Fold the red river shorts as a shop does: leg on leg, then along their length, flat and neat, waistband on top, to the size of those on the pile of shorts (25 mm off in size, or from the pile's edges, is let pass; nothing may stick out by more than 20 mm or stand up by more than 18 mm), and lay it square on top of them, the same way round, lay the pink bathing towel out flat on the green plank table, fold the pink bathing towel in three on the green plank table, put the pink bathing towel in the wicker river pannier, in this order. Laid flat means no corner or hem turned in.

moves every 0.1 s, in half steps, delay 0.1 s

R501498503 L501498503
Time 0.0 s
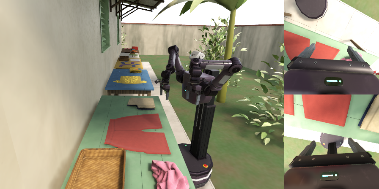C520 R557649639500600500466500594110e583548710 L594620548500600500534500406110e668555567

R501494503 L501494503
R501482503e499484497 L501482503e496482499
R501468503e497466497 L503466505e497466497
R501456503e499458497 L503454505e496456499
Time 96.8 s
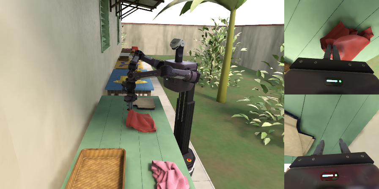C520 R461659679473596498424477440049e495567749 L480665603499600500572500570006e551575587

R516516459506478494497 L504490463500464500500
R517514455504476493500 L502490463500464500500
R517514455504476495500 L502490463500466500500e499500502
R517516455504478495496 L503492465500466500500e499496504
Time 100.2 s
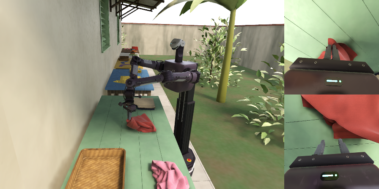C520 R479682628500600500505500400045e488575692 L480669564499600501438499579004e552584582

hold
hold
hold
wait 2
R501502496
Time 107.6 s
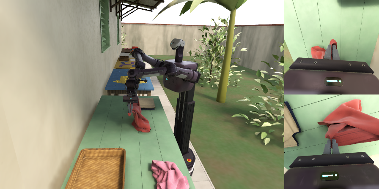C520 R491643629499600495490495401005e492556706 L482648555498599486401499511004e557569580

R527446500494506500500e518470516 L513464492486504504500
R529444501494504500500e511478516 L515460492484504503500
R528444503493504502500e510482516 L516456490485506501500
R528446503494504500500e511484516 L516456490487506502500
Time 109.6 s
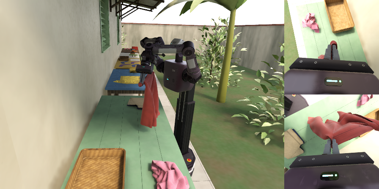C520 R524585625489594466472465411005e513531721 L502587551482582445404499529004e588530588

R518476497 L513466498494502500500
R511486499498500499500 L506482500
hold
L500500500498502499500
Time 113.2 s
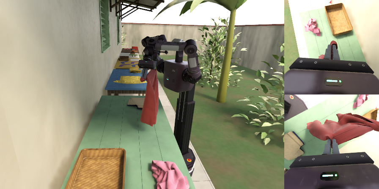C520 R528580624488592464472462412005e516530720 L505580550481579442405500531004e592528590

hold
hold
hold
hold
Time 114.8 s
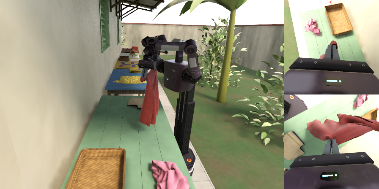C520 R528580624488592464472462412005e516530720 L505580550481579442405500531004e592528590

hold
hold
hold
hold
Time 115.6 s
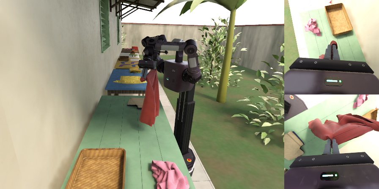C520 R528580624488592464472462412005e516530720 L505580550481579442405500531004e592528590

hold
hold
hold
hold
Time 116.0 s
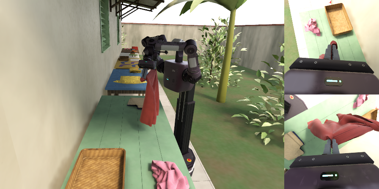C520 R528580624488592464472462412005e516530720 L505580550481579442405500531004e592528590

hold
hold
hold
hold
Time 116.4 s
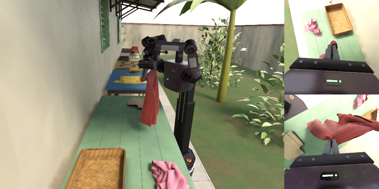C520 R528580624488592464472462412005e516530720 L505580550481579442405500531004e592528590

hold
hold
hold
hold
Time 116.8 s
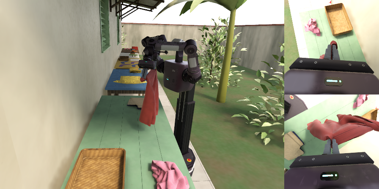C520 R528580624488592464472462412005e516530720 L505580550481579442405500531004e592528590

hold
L502508501
L504520501501502498500
L505536504501504498500
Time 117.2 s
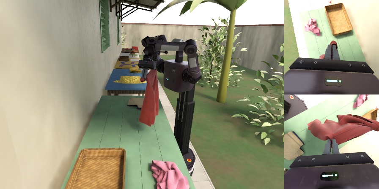C520 R528580624488592464472462412005e516530720 L505581550481579442405500531004e592528590

L506550508503504499500
L507558511505504497500
L508562513505506497500
L509562518503506497500
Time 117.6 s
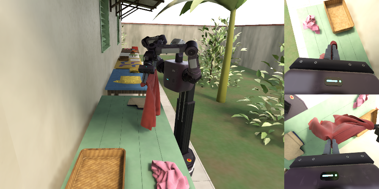C520 R528580624488593464472462412005e516530720 L505591552481581445406500533004e593530585

L510560520503506497500
L509560524505506497500e495512484
L509558524504506499500e494512485
L508558526505506497500e490516484
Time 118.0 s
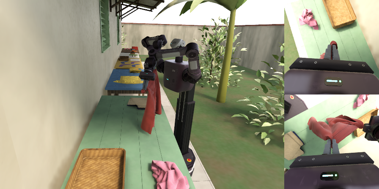C520 R528580624488593464472462412005e516530720 L507604556480583449407500537004e593533580

L508558526505506497500e487516483
L508556526505506497500e488516486
L510556528505506497500e485516487
L511554531506506496500
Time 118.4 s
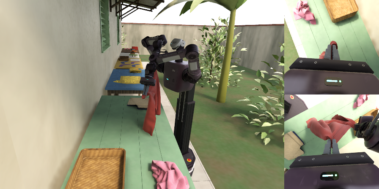C520 R528580624488593464472462412005e515529720 L509617561479586453409500541004e592536577

L510554533508506496500
L510552535510508495500
L512552540510510495500
L513552544508510494500
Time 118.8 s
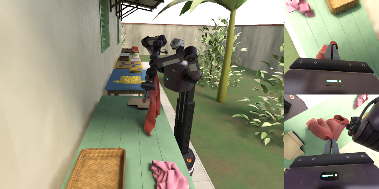C520 R528580624488593464472462412005e515529720 L510628568480589459411500545004e590539574

L512550546508508494500
L510544545508508494500
L509540543508508494500e481512500
L508532534506506496500
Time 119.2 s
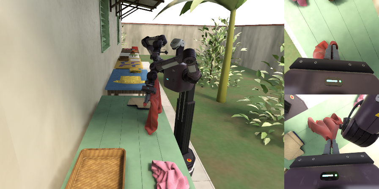C520 R528580624488593464472462412005e515529720 L512638578481592467413500550004e586542572

L508520521503504497500
L505512512
hold
hold
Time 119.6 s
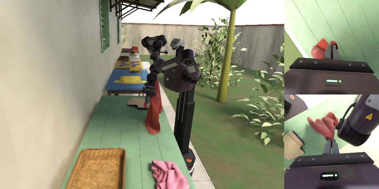C520 R528580624488593464471463412005e515530720 L513643583482594471415500552004e584543573

hold
L502502501500502500513
L502500501500502500531
L503500499
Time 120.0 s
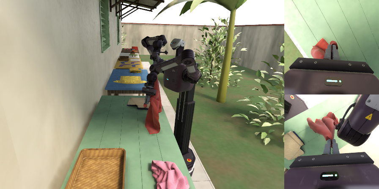C520 R528580624488593464471463412005e515530720 L513643583482594471415500552004e585544572

L503500499498500499540
L503500499498500499540
L502498501498502499540
L501496503500502500540
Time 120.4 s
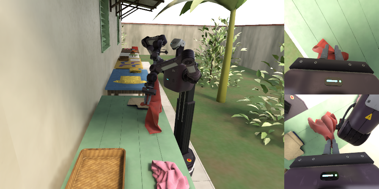C520 R528580624488593464472462412005e516529720 L513643582482594471415500552027e585544572

L501496503500500500529
hold
hold
hold
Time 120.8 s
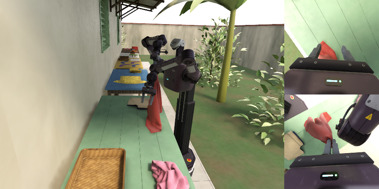C520 R528580624488593464472462412005e516529720 L513642582482594471415500553070e585543572

hold
hold
hold
hold
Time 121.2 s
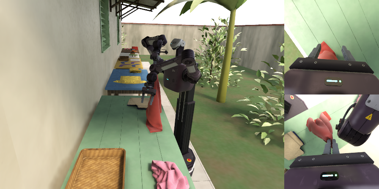C520 R528580624488593464472462412005e515529720 L513642582482594471415500553070e585543573

L499498502
hold
hold
hold
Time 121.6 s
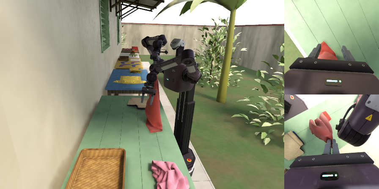C520 R528580624488593464472462412005e515529720 L513642582482594471415500553070e585543573

L500496494
L497492484
L494486473e506510487
L493482462e509518478
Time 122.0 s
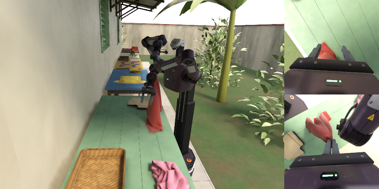C520 R528580624488593464472462412005e515529720 L512641580482594471415500553070e585544572

L492480455
L490480453
L491478451
L490476453
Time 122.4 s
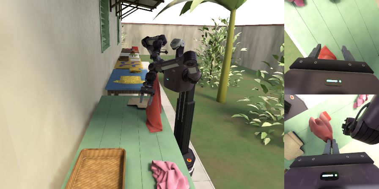C520 R528580623488593464472462412005e516530720 L510638571482594471415500553070e588546569

L492478455
L492482461
L493486470
L496490480
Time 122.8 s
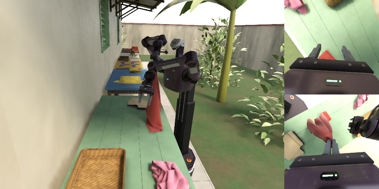C520 R528580623488593464472462412005e516530720 L507633560482594471415500553070e590546567

Le496510494
hold
L501498503
hold
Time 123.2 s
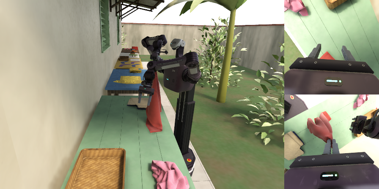C520 R528580623488593464472462412005e516530720 L507632557482594471415500553070e590547566

hold
hold
hold
hold
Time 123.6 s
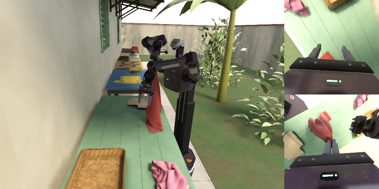C520 R528580624488593464472462412005e516530720 L507632557482594471415500553070e590547566

hold
hold
hold
hold
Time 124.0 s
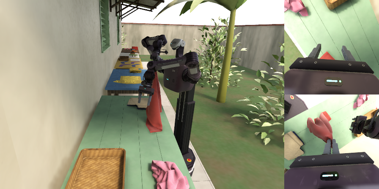C520 R528580623488593464472462412005e516530720 L507632557482594471415500553070e590547566

hold
hold
hold
hold
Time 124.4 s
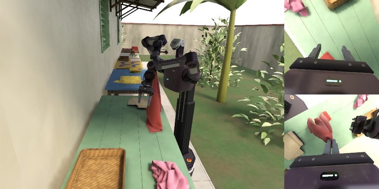C520 R528580623488593464472462412005e516530720 L507632557482594471415500553070e590547566

hold
hold
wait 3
R501494503 L501494503
R501484503e499486497 L501486503e496488501
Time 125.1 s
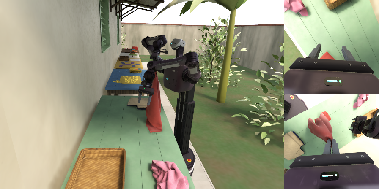C520 R528580623488593464472462412005e516530720 L507632557482594471415500553070e590547566

R503474503e497474497 L501474503e496476501
R503462503e499464497 L503464503e496466501
R501454504e501460498 L503456503e496462501
R501444504e503456497 L501446503e497458503
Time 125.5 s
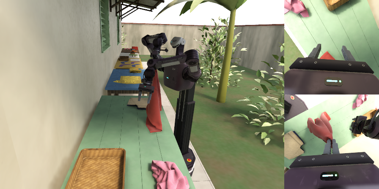C520 R528574623488593464472462412005e516524720 L507627557482594471415500553070e590542567

R503450503e501458496 L501450503e495460503
R503458503e499460497 L501458503e496462501
R501460503e499462497 L502462501e496462501
R501458503e499462497 L502460501e496462501
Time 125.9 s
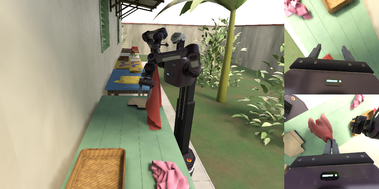C520 R528564624488593464472462412005e516515720 L507616557482594471415500553070e590532567

R503456503e499460497 L501456503e496462501
R503456503e499460497 L503456505e496462501
R503458505e497462497 L503460503e494462500
R503460505e497462497 L503460503e494462500
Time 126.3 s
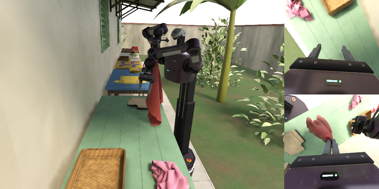C520 R528555623488593464472462412005e517506720 L507607557482594471415500553070e591523567

R501460503e499460497 L501460503e494462500
R501458503e499460497 L501458503e495462503
R501458503e499462497 L501460503e495462503
R501458503e499462497 L501460503e496464501
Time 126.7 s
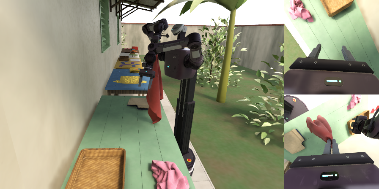C520 R528546624488593464472462412005e516497720 L507598557482594471415500553070e591514567

R503458503e499462497 L503460503e494464500
R503458503e499462497 L503460503e496462501
R503464505e497464497 L501464503e494464500
R503472505e492466498 L501472503e492468499
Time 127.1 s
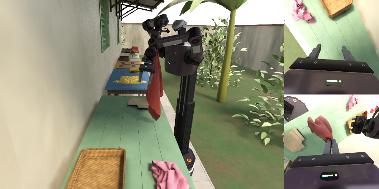C520 R528537623488593464472462412005e516488720 L507590557482594471415500553070e591505567

R501484503e492480498 L501484503e492480499
hold
hold
hold
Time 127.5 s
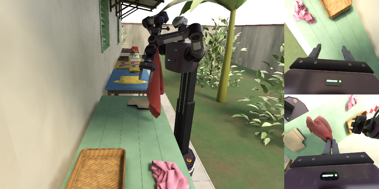C520 R528534624488593464472462412005e515483720 L507586557482594471415500553070e590501566

hold
hold
R503496505501494503500
R503496503502484507500
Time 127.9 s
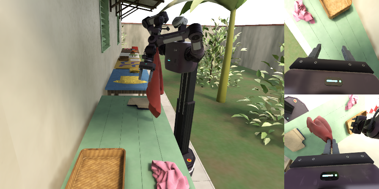C520 R528533623488593464472462412005e516483720 L507586557482594471415500553070e590501566

R501496503501474509500
R501498503503466511500
R503498503505460516500
R503496505505456518500
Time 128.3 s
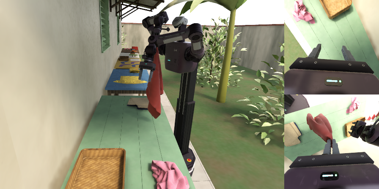C520 R528533623489593464491463408005e516483721 L507586557482594471415500553070e590501566

R503496505505452518500
R503498503506452519500e511492504
R503498503506452519500
R501496503505452518500
